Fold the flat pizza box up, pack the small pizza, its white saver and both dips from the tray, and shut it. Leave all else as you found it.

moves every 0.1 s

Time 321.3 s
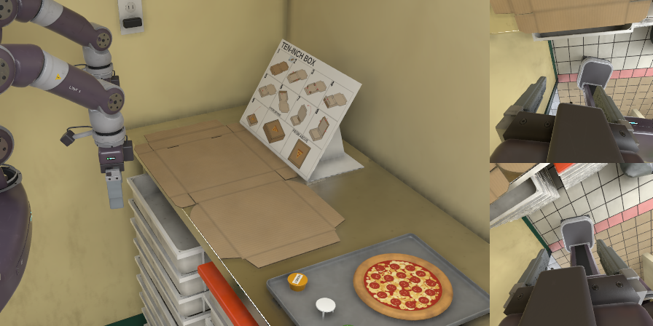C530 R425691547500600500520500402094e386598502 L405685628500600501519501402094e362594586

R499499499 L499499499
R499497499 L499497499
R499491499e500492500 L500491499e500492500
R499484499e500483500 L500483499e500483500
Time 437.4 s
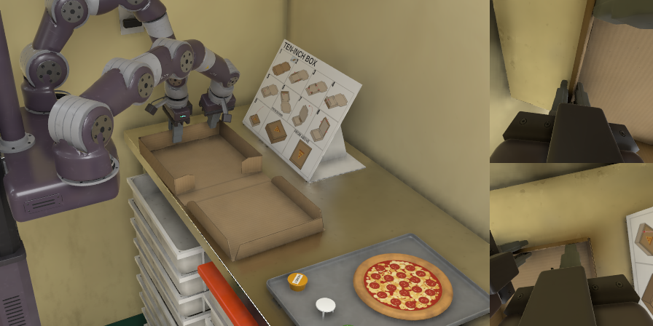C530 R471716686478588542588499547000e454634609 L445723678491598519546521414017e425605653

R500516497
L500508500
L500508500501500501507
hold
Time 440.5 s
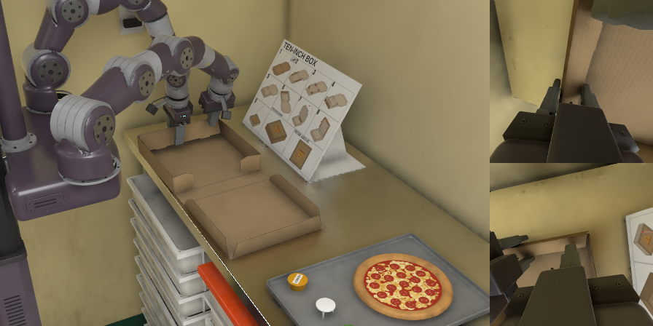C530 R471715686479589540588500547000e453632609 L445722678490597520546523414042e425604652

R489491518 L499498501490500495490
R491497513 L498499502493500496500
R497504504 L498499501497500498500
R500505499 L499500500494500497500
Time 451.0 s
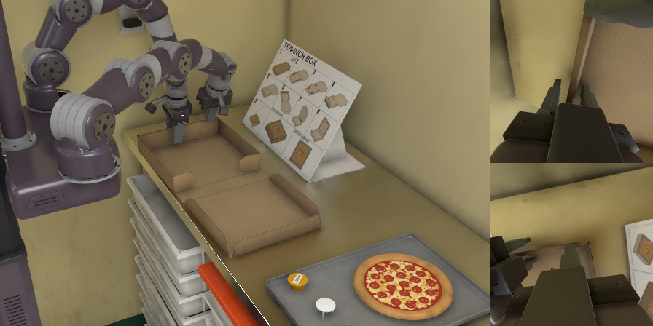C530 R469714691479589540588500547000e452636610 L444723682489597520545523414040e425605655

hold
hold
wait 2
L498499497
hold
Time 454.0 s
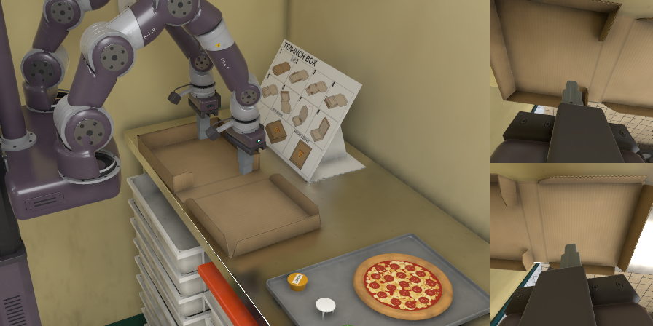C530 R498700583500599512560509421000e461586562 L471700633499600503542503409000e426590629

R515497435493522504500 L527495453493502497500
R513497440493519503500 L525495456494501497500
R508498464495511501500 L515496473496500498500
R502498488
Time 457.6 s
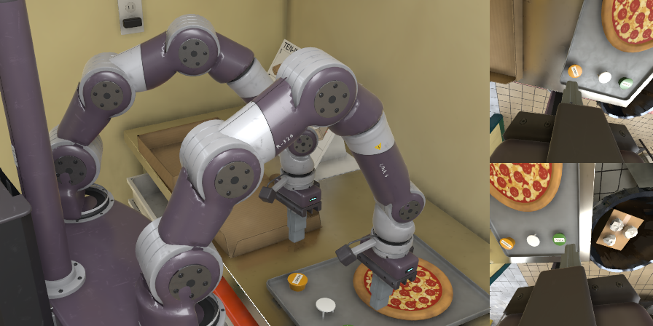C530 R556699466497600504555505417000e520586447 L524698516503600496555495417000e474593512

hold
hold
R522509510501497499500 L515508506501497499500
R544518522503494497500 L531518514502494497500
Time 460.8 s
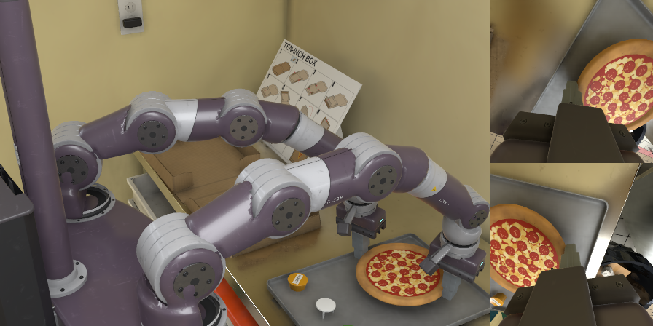C530 R599717495506599513575504434000e542625461 L561716529512599508575496434000e494629515

R470462521501497501500 L473461512499496498500
R460477530501494501500 L459475518499494499500
R455490535501492502500 L451487521499492499500
R454496536501492502500 L449494522499492500500
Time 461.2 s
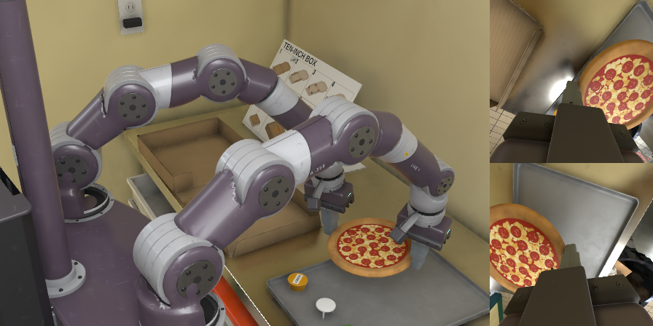C530 R582708508505599514581504441000e533612467 L542707537513599509581495441000e484609519

R454497536500492501500 L449497522499492500500
R454498536500492501500 L449497522499492500500
R454498536501492501500 L448497522500492500500
R453499535501491501500 L448498522500491500500
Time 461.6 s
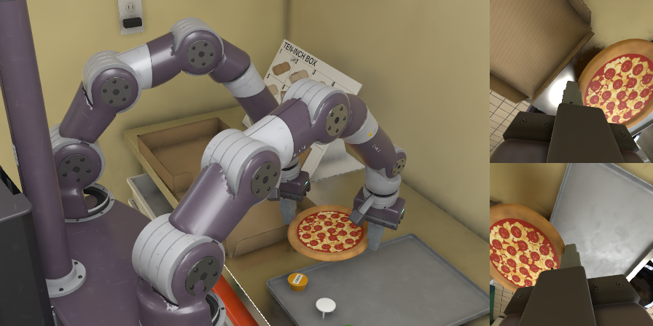C530 R563708523503599514588504452000e524608476 L520707547512599510587494451000e473598525

R454498535501491501500 L448498522500491500500
R454498535501492501500 L449498522500492501500
R455499534500492501500 L450498521500492501500
R455499534500492501500 L450498521500491500500
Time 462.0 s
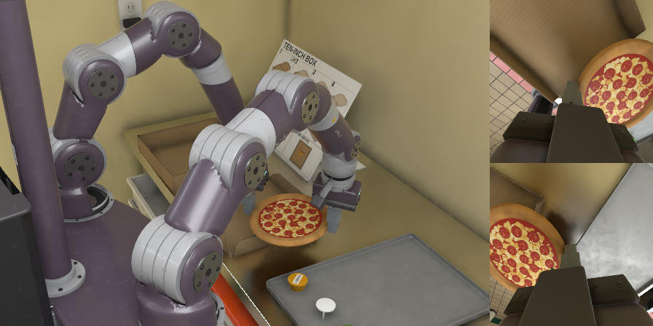C530 R543708539501599514593504463000e513607485 L498707557510599511593494463000e463592531

R459498530501493501500 L455498519500492500500
R468498523501495501500 L465498514500494501500
R481499514501497501500 L479498508
R492499505501498501500 L492498502501499500500
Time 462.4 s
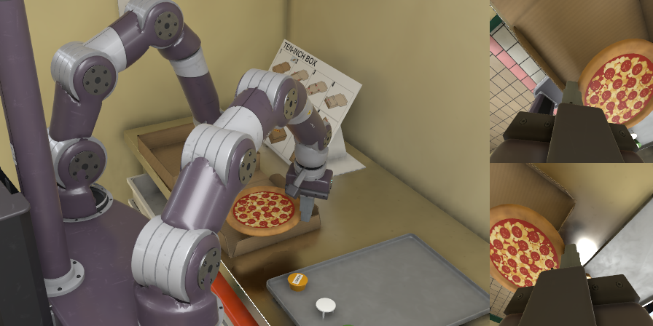C530 R531708548500599514595505470000e506609490 L485707562509599511595494470000e455589535

hold
hold
hold
hold
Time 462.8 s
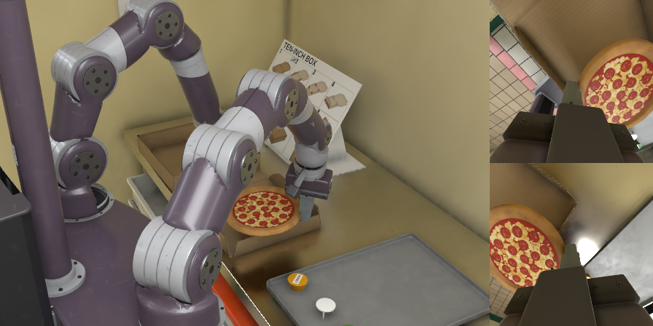C530 R531708548499599515595505471000e506609490 L485707562509599512595495470000e455589535

B500502500
B501507498
B502515496
B504523495
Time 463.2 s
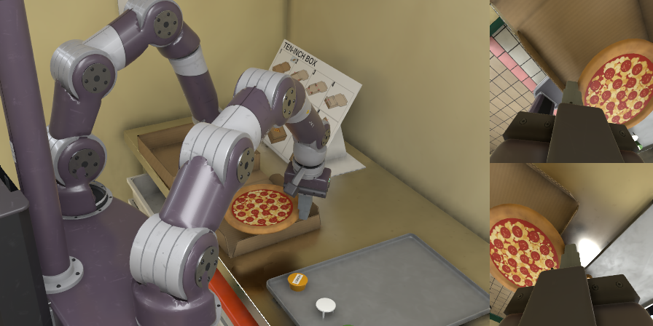C530 R530708551499599515595506470000e504609493 L484707565509599512595495469000e454589538

B505531494
B506538492
B507545490
L499499500 B507550489
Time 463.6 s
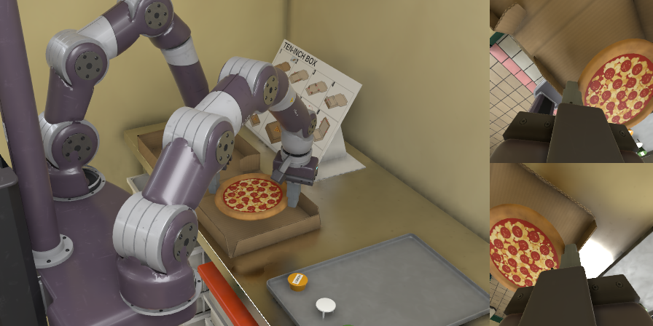C530 R524708565499599515594505467000e498609506 L478707581509599512594495467000e448589552

B508555488
B509560487
B510564486
B510565486
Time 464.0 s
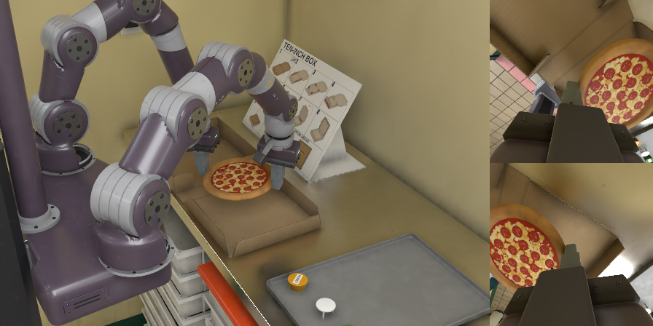C530 R516708585500599515593505463000e487609527 L470707603510599511593495463000e440589575

B511567486
B511567485
B511567485
B510566486
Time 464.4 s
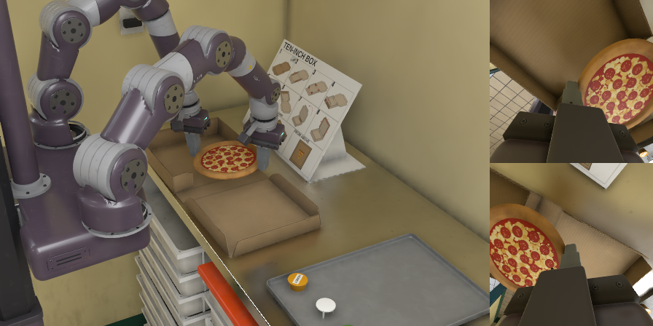C530 R509708606501599515591505460000e477609552 L464707626510599511591495459000e432589602

B510563487
B509560487
B508556488
B508551489
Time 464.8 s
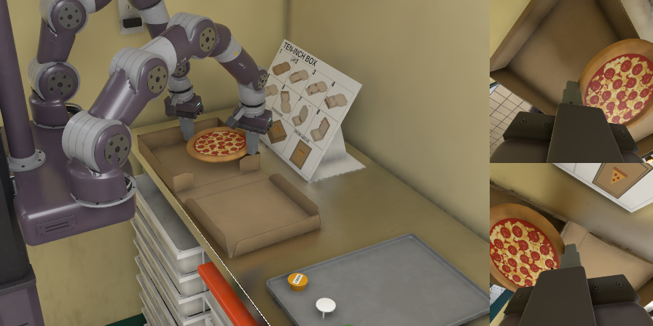C530 R502708627501599514590505456000e469609574 L459707649511599510589495456000e425589626

B507546490
B506539491
B505532493
B504525495
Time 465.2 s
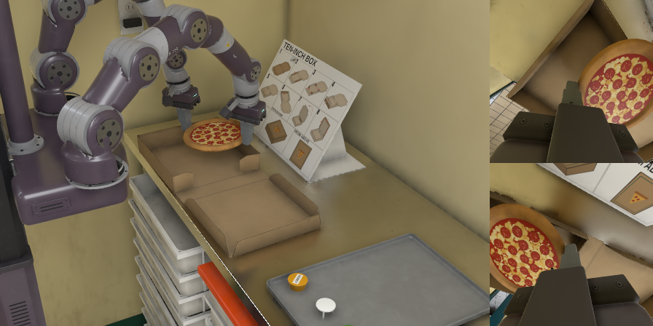C530 R498708643502599514588505454000e464609589 L455708665511599510588495453000e422589642

B503517496
B501509498
hold
hold
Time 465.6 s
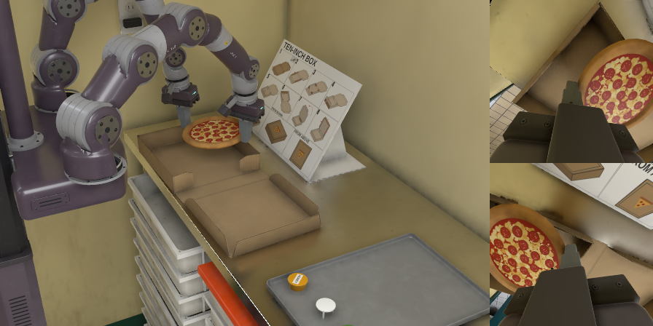C530 R498708645502599515588505453000e462609593 L455707668511599510588495453000e421589647

hold
hold
hold
hold
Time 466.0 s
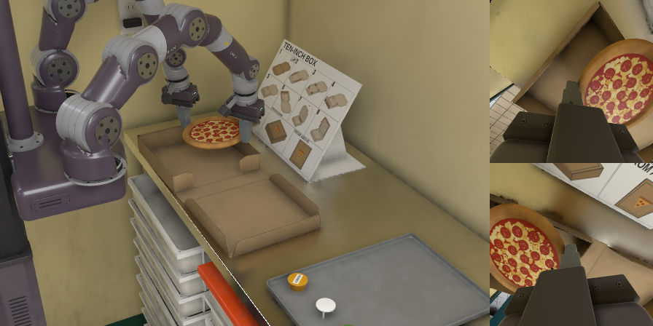C530 R498708645502599515588505453000e462609593 L455707668511599510588495452000e421589647

hold
hold
R493501497 L493499497500499500500
R485503496 L485501496
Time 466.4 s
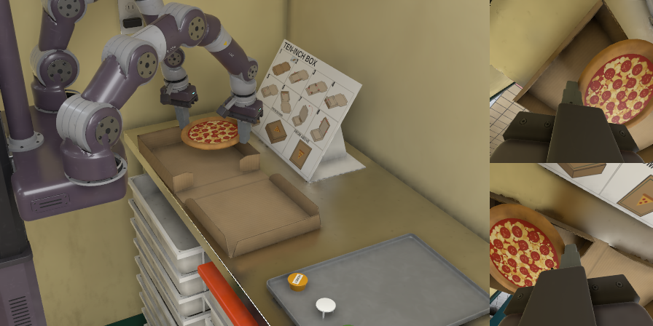C530 R496709644502599515588505453000e462609593 L453708667511599510588495453000e420589647

R476504496501499500500 L476503495500499499500
R471504497 L471504494500498499500
R474504497500499500500 L474504494
R481506497 L482505495
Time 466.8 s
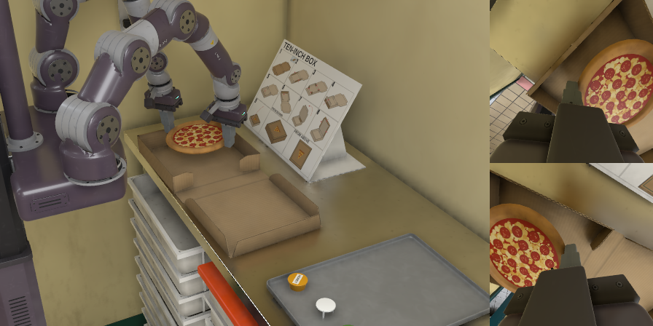C530 R485711643502599515589505455000e457605594 L442710666511599510589494455000e416589647

R491517498 L491516496
R497528499 L498528498
R500530499 L500529498
R500525499 L499524498
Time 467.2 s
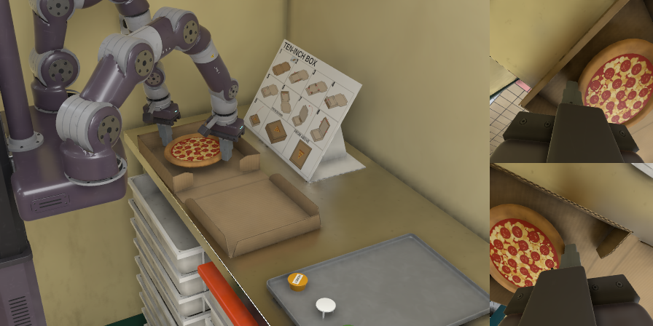C530 R484723643502599515589505454000e458612597 L441722665511599510589495455000e416598647

R499516498 L498515498
R499509498 L498508498
R503503497 L495503500
R508501495 L492501503
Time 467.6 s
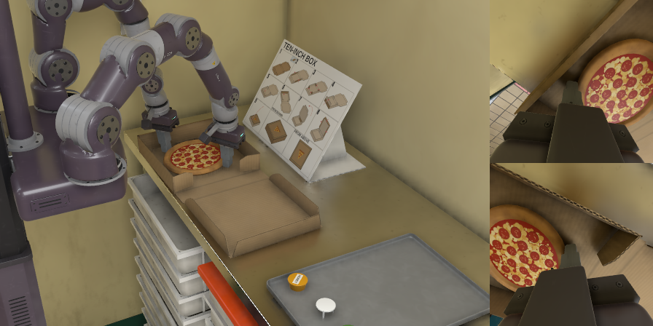C530 R485727643502599515589505455000e459616598 L439726666511599510589495455000e415603648

R509499494 L491499503
R508497494 L492497503
R505488496 L494488502
R502478497 L496478500
